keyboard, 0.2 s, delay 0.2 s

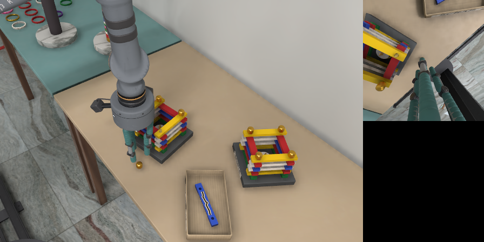R -94 684 524, 0 100 0, 57 0 -82, 33. Camera 760, 3 73 68, 100 -4 0

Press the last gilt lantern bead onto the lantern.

> f6 w1
